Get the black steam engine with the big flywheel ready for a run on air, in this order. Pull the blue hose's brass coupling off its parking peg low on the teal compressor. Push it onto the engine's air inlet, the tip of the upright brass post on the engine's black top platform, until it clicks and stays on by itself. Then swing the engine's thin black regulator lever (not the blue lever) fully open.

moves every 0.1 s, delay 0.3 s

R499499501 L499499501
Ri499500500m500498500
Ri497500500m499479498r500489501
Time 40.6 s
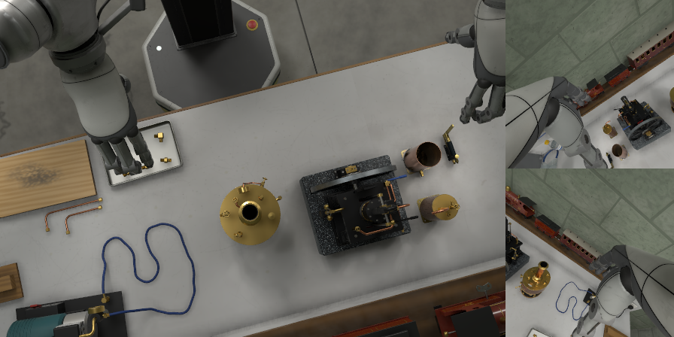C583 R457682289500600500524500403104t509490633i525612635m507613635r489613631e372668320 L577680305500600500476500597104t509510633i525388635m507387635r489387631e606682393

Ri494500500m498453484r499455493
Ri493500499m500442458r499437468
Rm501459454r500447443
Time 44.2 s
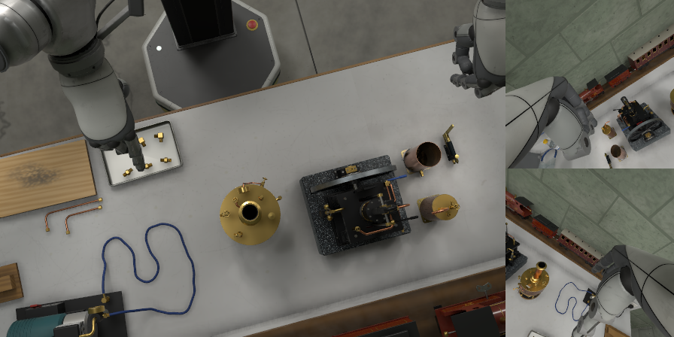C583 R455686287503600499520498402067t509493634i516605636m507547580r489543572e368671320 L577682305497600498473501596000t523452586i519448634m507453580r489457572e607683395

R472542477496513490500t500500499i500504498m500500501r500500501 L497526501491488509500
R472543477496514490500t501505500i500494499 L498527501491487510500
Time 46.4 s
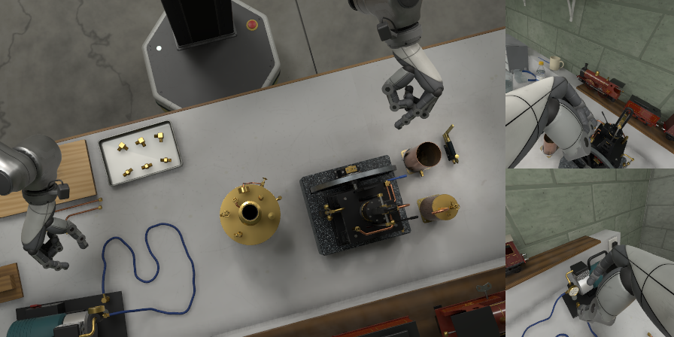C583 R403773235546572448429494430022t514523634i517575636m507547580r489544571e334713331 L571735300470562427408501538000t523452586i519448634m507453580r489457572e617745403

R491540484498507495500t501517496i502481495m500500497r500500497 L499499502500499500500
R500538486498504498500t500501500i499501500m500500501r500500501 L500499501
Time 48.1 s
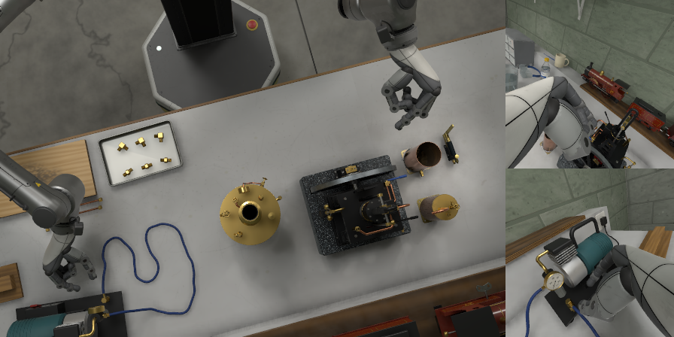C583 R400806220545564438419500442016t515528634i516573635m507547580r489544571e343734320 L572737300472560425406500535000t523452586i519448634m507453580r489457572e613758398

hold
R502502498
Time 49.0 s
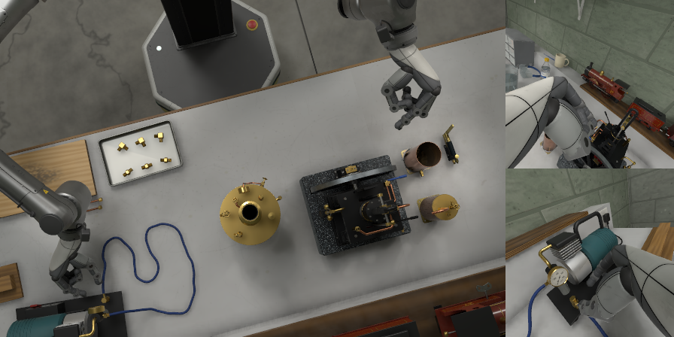C583 R404811215544564438418500442016t515528634i516573635m507547580r489544571e349740315 L572737300472560425406500535000t523452586i519448634m507453580r489457572e613758398

R505506495
R503502497
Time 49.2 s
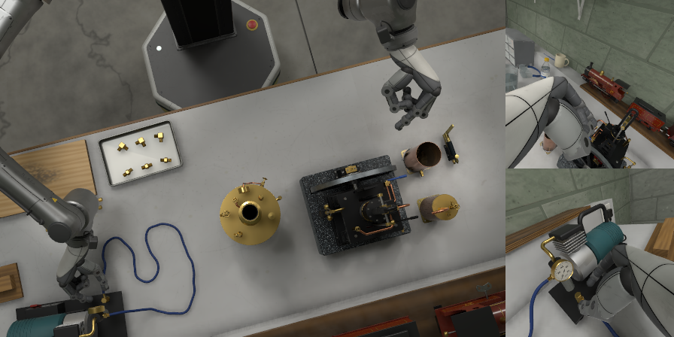C583 R406815211544565438418500442016t515528634i516573635m507547580r489544571e353743313 L572737300472560425406500535000t523452586i519448634m507453580r489457572e613758398

hold
R500499501
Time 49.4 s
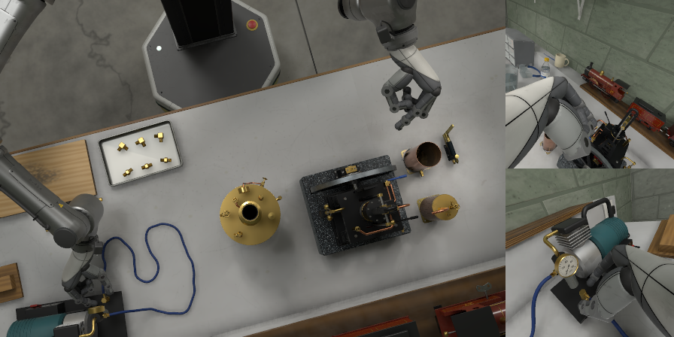C583 R408817209544564438418500442016t515528634i516573635m507547580r489544571e355744311 L572737300472560425406500535000t523452586i519448634m507453580r489457572e613758398

Rt500502500i500499500
Rt501505500i500496500
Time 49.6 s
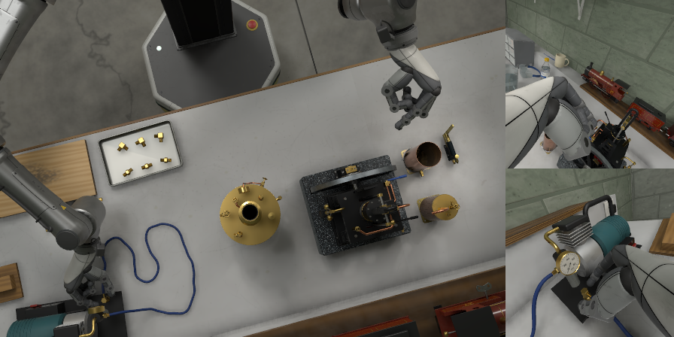C583 R408818208544564438418500442016t515528634i516573635m507547580r489544571e356745311 L572737300472560425406500535000t523452586i519448634m507453580r489457572e613758398

R500499501
Rt500504500i500496500
Rt500503500i500496500
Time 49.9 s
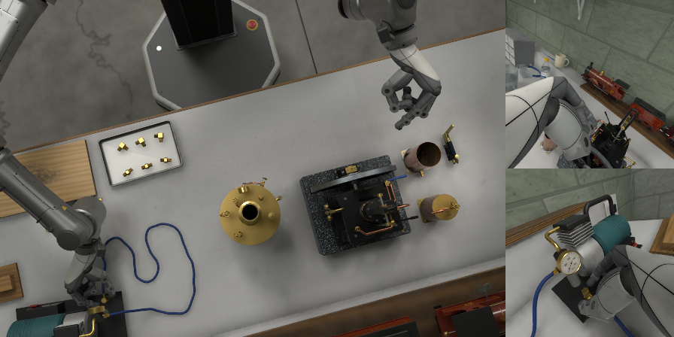C583 R408818208544564438418500442015t515529634i516573635m507547580r489544571e355745311 L572737300472560425406500535000t523452586i519448634m507453580r489457572e613758398

Rt500503500i500496500
Rt500503500i500495500
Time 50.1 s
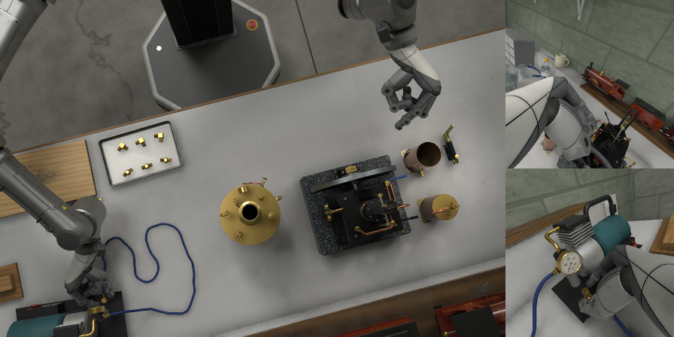C583 R408818208544564438418500442010t516532634i516570635m507547580r489544571e356745311 L572737300472560425406500535000t523452586i519448634m507453580r489457572e613758398

Rt501503500i501495500
Rt501503500i501495500
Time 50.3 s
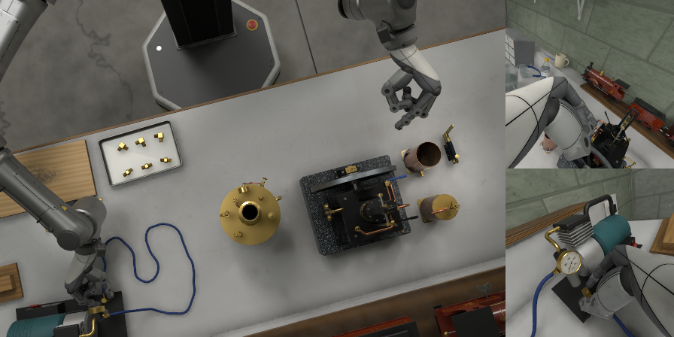C583 R408818208544564438418500442007t516534634i516568635m507547580r489544571e356745311 L572737300472560425406500535000t523452586i519448634m507453580r489457572e613758398

Rt501503500i501495500
Rt500499500i500499500
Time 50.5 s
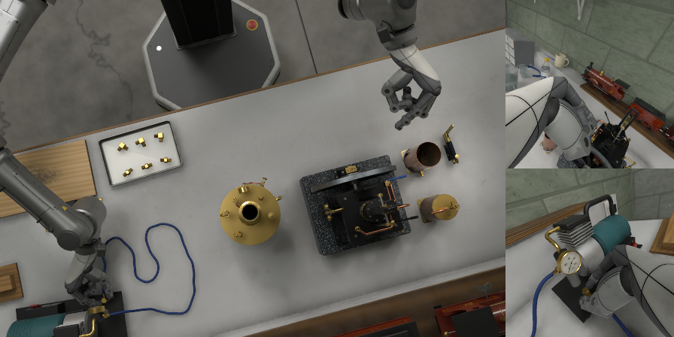C583 R408818208544564438418500442004t516536634i517565635m507547580r489544571e356745311 L572737300472560425406500535000t523452586i519448634m507453580r489457572e613758398

Rt501512496i502487495m500500498r500500499
Rt503526490i505475488m500500496r500500497
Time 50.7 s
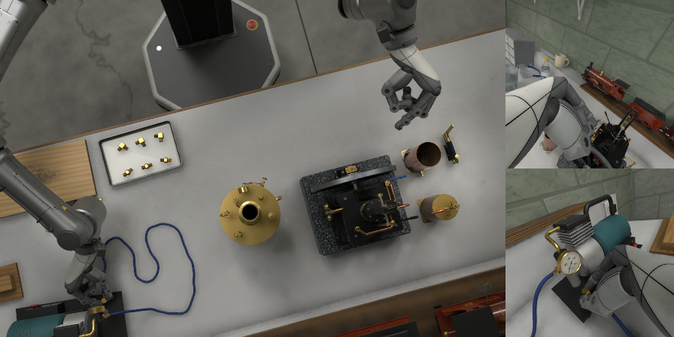C583 R408818208544564437418500442002t516537634i517563636m507547580r489544571e356745311 L572737300472560425406500535000t523452586i519448634m507453580r489457572e613758398

Rt504535484i507467482
Rt504533484m500500497r500500497
Rt504534483i507467482m500500497r500500497
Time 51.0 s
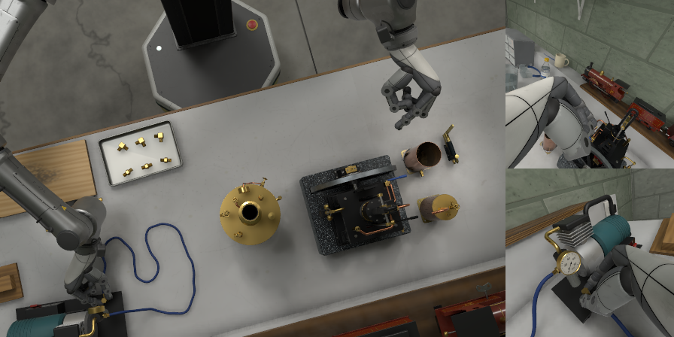C583 R408818208544564437418500442000t517538634i517561635m507547578r489544570e356745311 L572737300472560425406500535000t523452586i519448634m507453580r489457572e613758398

Rt504533484m500500497r500500497
Rt504533484m500500497r500500497
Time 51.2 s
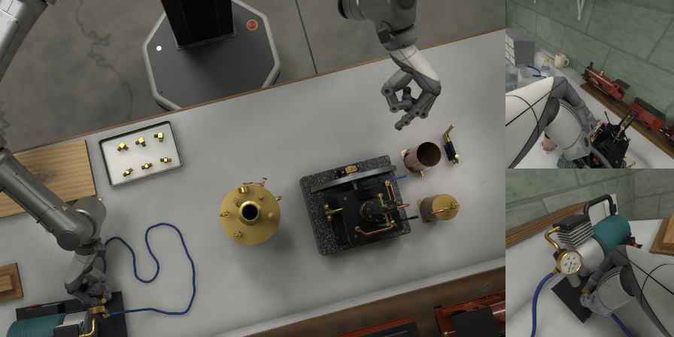C583 R408818208544564438418500442000t517539634i517561635m507547576r489544568e356745311 L571737300472560425406500535000t523452586i519448634m507453580r489457572e613758398

Rt504533484m500500497r500501497
R500497501t504533484m500500497r500501497
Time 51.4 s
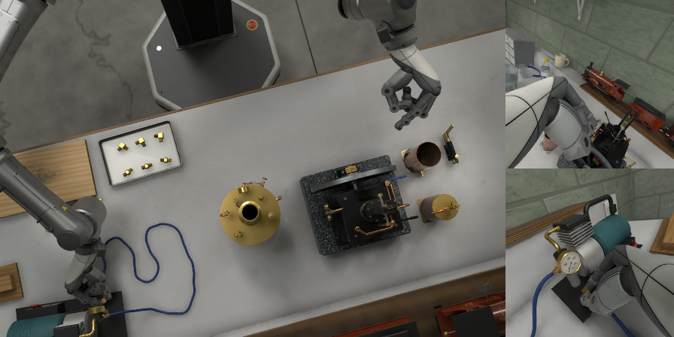C583 R408818208544564437418500442000t517539634i517561635m507547574r489544566e356745311 L572737300472560425406500535000t523452586i519448634m507453580r489457572e613758398

R500495501t504533484m500500497r500501497
R500492501t504533484m500500497
R500488501t504533484m500501497r500501498
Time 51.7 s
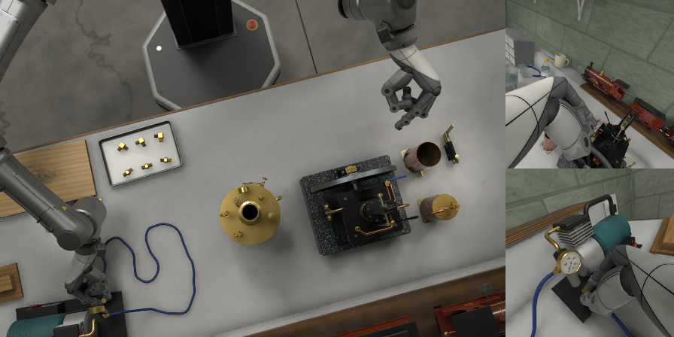C583 R408818208544564438418500442000t517539634i517561635m507547572r489544564e356745311 L572737300472560425406500535000t523452586i519448634m507453580r489457572e613758398

R500484502t504533484
R500480502t504533484r500502499
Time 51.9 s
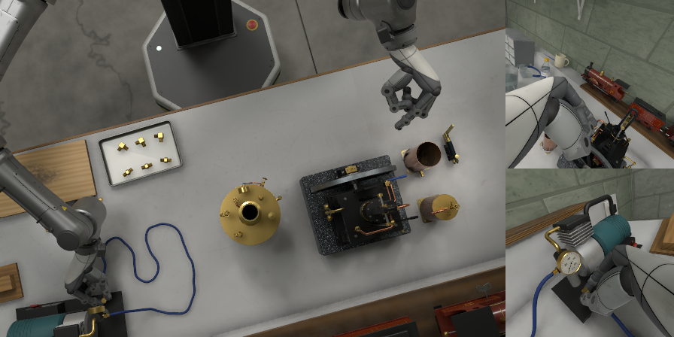C583 R408818208544565438418500442000t517539634i517561635m507547570r489545562e355744311 L571737300472560425406500535000t523452586i519448634m507453580r489457572e613758398

R500486504t504534484i507466482
R500491502t504534484
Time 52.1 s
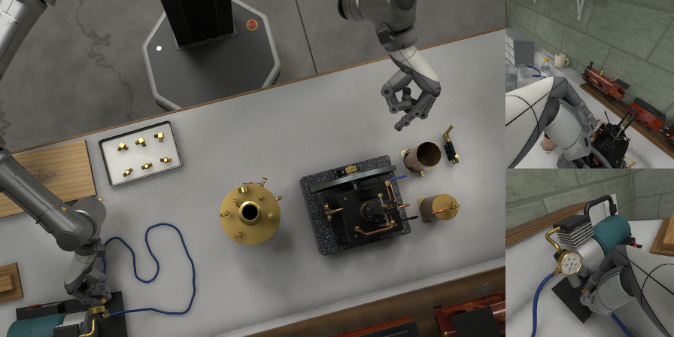C583 R408817208544565438418500442000t517539634i517561635m507548568r489545561e355743311 L571737300472561425406500535000t523452586i519448634m507453580r489457572e613758398

R499496500t504534483
R499498500t504534483i507466481
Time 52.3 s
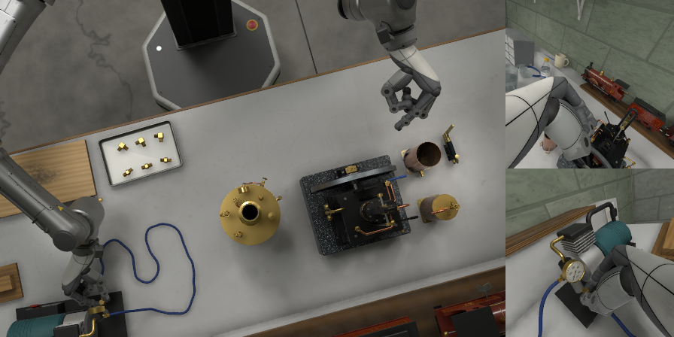C583 R408812209544564437418500442000t517539634i517561635m507548568r489546560e354741311 L572736301472560425406500535000t523452586i519448634m507453580r489457572e613758398

Rt504534483
Rt504534483
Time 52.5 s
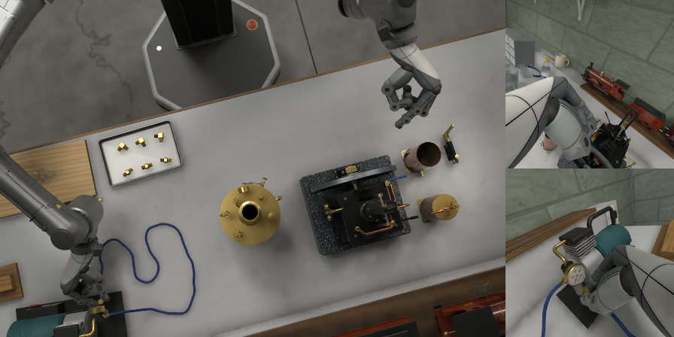C583 R408810209544564437418500442000t517539634i517561635m507548568r489547560e354741312 L572737300472560425406500535000t523452586i519448634m507453580r489457572e613758398

Rt504534484
R500495505t504534484
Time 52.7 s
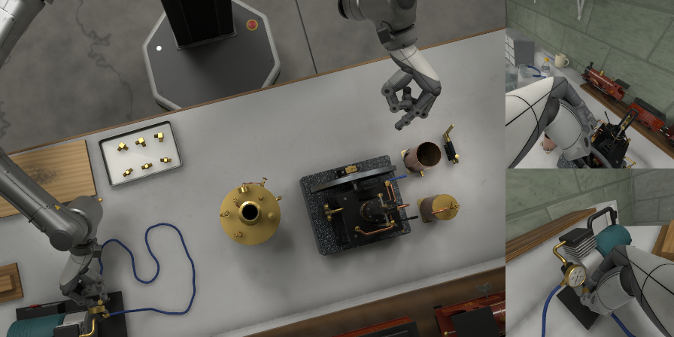C583 R408810208544564438418500442000t517539634i517561635m507548568r489547560e354740312 L572737300472560425406500535000t523452586i519448634m507453580r489457572e613758398

R500491509t504534484
R503482514t504534483
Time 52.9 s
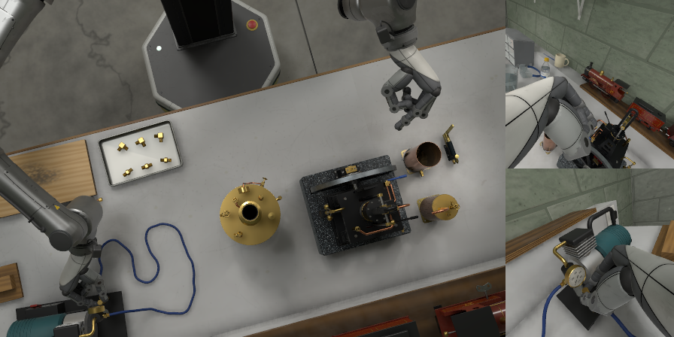C583 R408810208544564437418500442000t517540634i517561635m507548568r489547560e353740312 L571737300472560425406500535000t523452586i519448634m507453580r489457572e613758398

R507474518t504534483
R516465519t504534483
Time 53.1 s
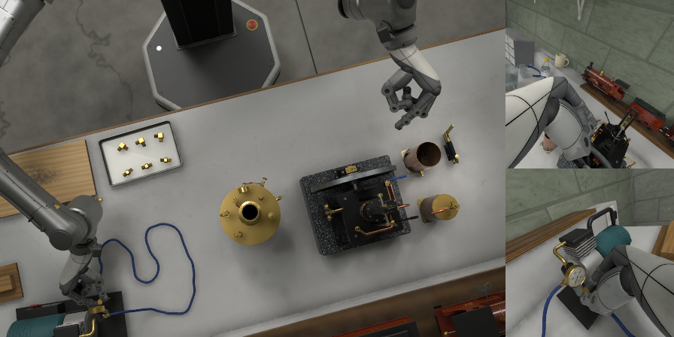C583 R408809209544564437418500442000t517539634i518561635m507548568r489547560e352739312 L572737300472560425406500535000t523452586i519448634m507453580r489457572e613758398

R524461517t504534484e503481496
R532458514t504534484e511482491
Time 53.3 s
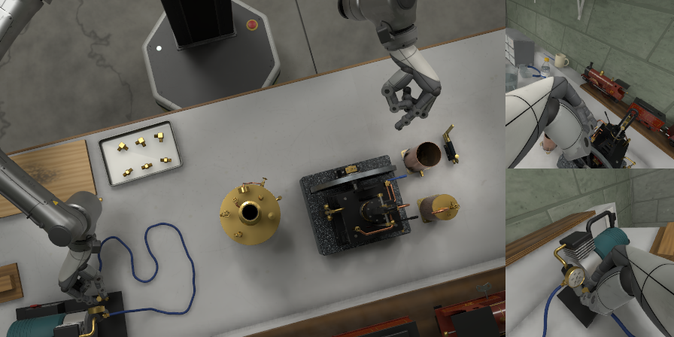C583 R409805212544564437418500443000t517539634i518561635m507548568r489547560e350736313 L571737300472560425406500535000t523452586i519448634m507453580r489457572e613758398

R537458511t504534484e516483488
R540458510t504534483e518485486
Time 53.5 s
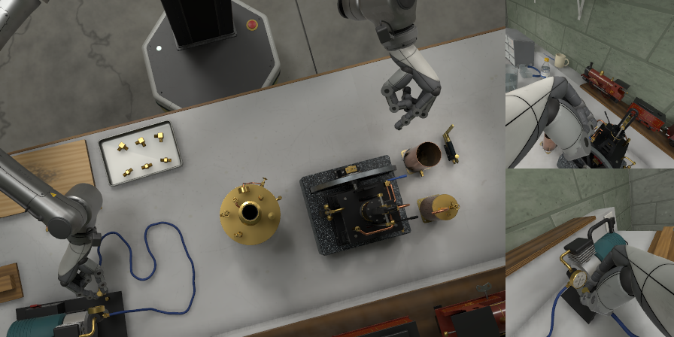C583 R413798216544564437418500443000t517539634i518561635m507548568r489547560e350732313 L571737300472560425406500535000t523452586i519448634m507453580r489457572e613758398

R540458509t504534483
R539460510500498500500t504534483
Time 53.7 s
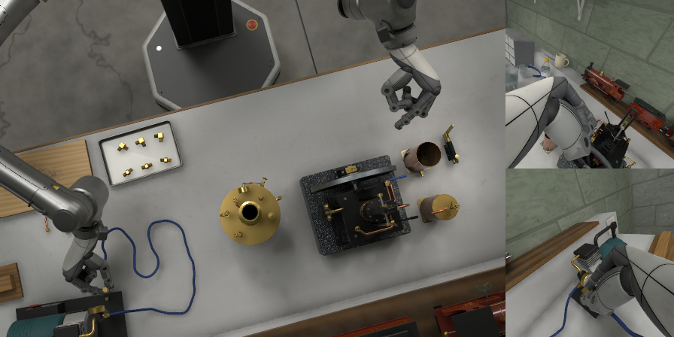C583 R419789219544564437418500443000t517539634i518561635m507548568r489547560e352729311 L572737300472560425406500535000t523452586i519448634m507453580r489457572e613758398

R540460509500496500500t504534483
R542464510500493500500t504534484
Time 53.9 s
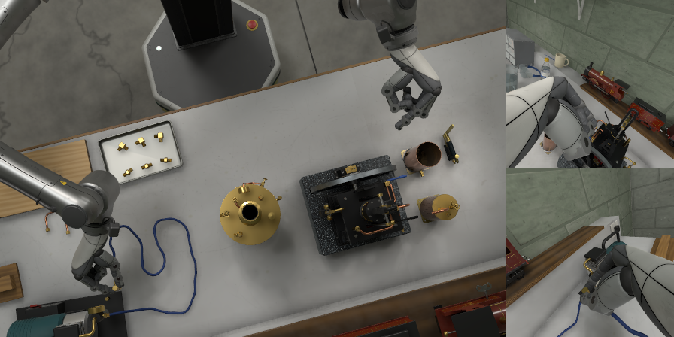C583 R428781221544564437418500443000t517539634i518561635m507548568r489547560e356725308 L572737300472560425406500535000t523452586i519448634m507453580r489457572e613758398

R543468509500489500500t504534484
R545472509500485499500t504534484
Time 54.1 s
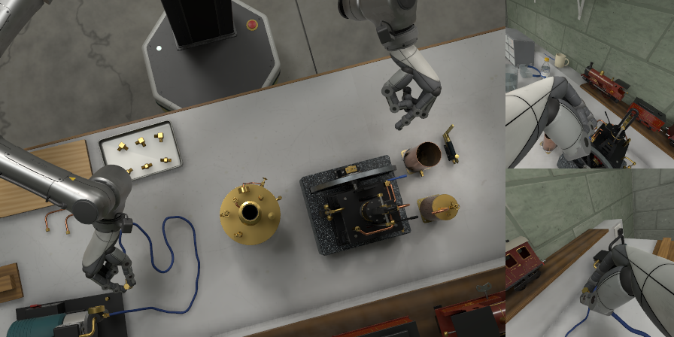C583 R436772222545564438419500441000t517539634i518561635m507548568r489547560e360722306 L572737300472560425406500535000t523452586i519448634m507453580r489457572e613758398

R546474508500482499500t504534483
R547475508500480500500t504534483
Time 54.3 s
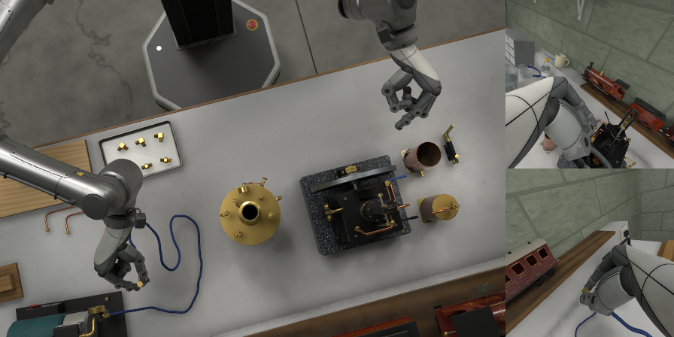C583 R446765224548565441423500437000t517539634i518561635m507548568r489547560e364720304 L572737300472560425406500535000t523452586i519448634m507453580r489457572e613758398

R547475508500480500500t504534483
R548476509500480499500t504534483
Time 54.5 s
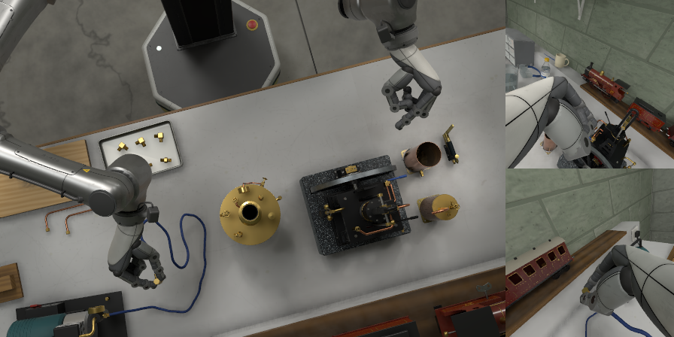C583 R456760226555564447430500428000t517539634i518561635m507548568r489547560e367718303 L572737300472560425406500535000t523452586i519448634m507453580r489457572e613758398

R548475509500480499500t504534483
R548477509500481499500t504534484
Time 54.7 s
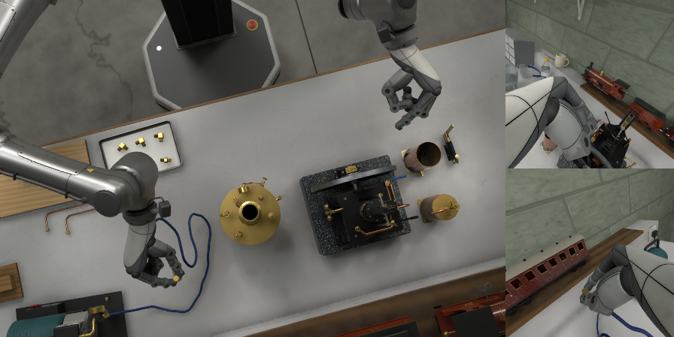C583 R466755228562565455442500419000t517539634i518561635m507548568r489547560e370716301 L572737300472560425406500535000t523452586i519448634m507453580r489457572e613758398

R548480509500483499500t504534484
R550486510500485499500t504534484
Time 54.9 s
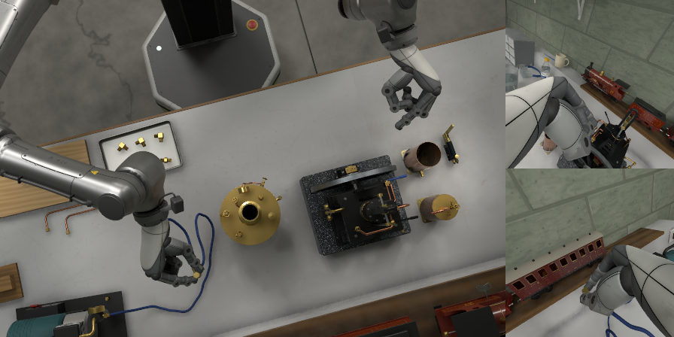C583 R477750230567565465454500411000t517539634i518561635m507548568r489547560e374715300 L572737300472560425406500535000t523452586i519448634m507453580r489457572e613758398

R551491512499487499500t504534483e536498490 L499499501
R552498514499490499500t504534483
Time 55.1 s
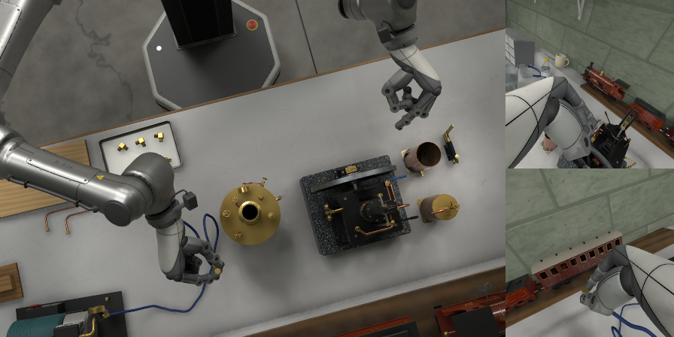C583 R488745232572565474466500406000t517539634i518561635m507548568r489547560e380714298 L572737300472560425406500535000t523452586i519448634m507453580r489457572e613758398

R552501515500493499500t504534483
R552504516500494500500t504534483
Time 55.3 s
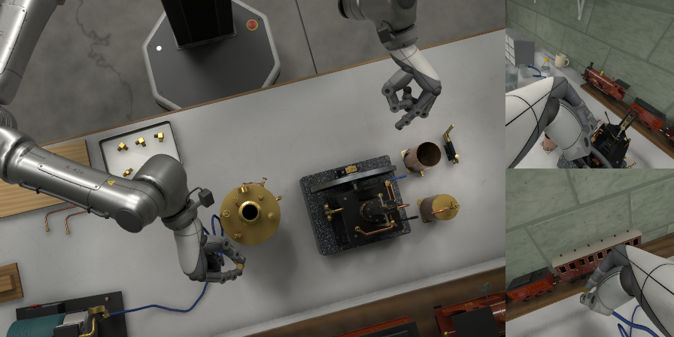C583 R499743234574565482476500403000t517539634i518561635m507548568r489547560e387713296 L572737300472560425406500535000t523452586i519448634m507453580r489457572e613758398

R552504516500494500500t504534484
R550507515500494499500t504534484
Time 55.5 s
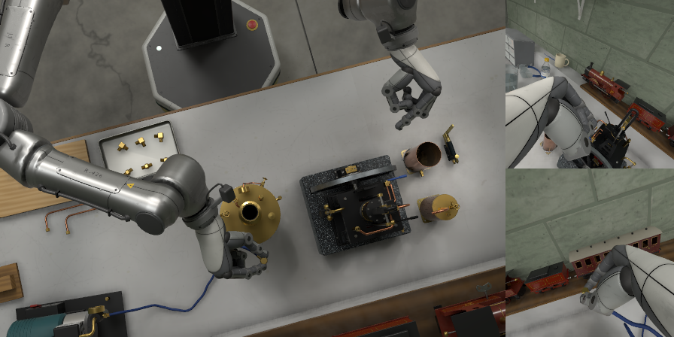C583 R510743237575564486482500402000t517539634i518561635m507548568r489547560e395714294 L572737300472560425406500535000t523452586i519448634m507453580r489457572e613758398

R546510514500495499500t505534484
R540514513t505534483
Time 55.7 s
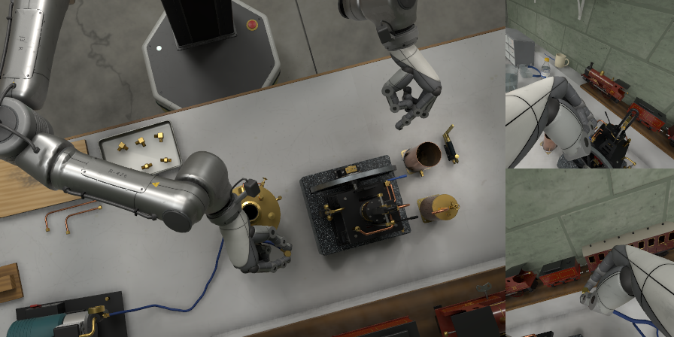C583 R522744240576565490487500401000t517539634i518561635m507548568r489547560e405714293 L572737300472560425406500535000t523452586i519448634m507453580r489457572e613758398

R533518512499499500500t505534483
R526520510t505534483
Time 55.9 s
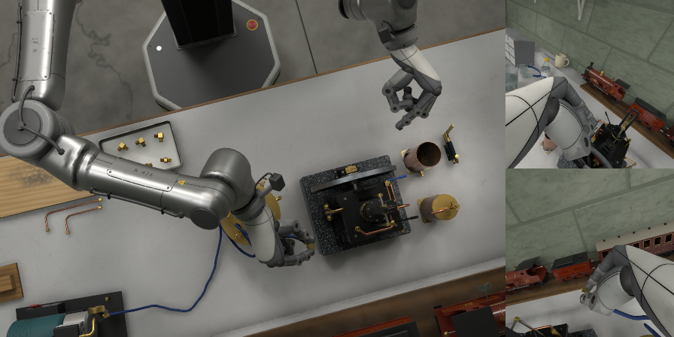C583 R533746243576564494491501400000t517539634i518561635m507548568r489547560e413716293 L572737300472560425406500535000t523452586i519448634m507453580r489457572e613758398

R520518508500500499500t505534484
R513513505t505534484
